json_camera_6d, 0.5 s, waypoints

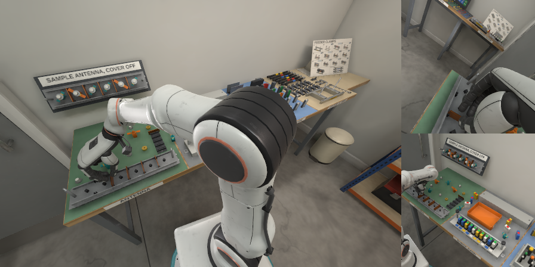R -367 164 591, -4 71 71, -91 26 -32, 5, tips 21 54 176, 34 80 178, 9 80 178, -14 61 84, -31 57 77. Base. Camera 611, 0 -70 -71
{"arm": {"position": [-0.367, 0.164, 0.591], "rotation": [0.412, 0.658, -0.630, -0.910, 0.264, -0.320], "gripper": 0.005, "thumb": [0.021, 0.054, 0.176], "index": [0.034, 0.080, 0.178], "middle": [0.009, 0.080, 0.178], "ring": [-0.014, 0.061, 0.084], "little": [-0.031, 0.057, 0.077]}, "base": [0.000, 0.000, 0.000]}

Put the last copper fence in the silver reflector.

{"arm": {"position": [-0.332, 0.072, 0.651], "rotation": [-0.101, 0.712, -0.694, -0.993, -0.114, 0.027], "gripper": 0.007, "thumb": [0.021, 0.052, 0.176], "index": [0.034, 0.080, 0.178], "middle": [0.009, 0.081, 0.178], "ring": [-0.014, 0.058, 0.093], "little": [-0.031, 0.056, 0.084]}, "base": [0.000, 0.000, 0.000]}
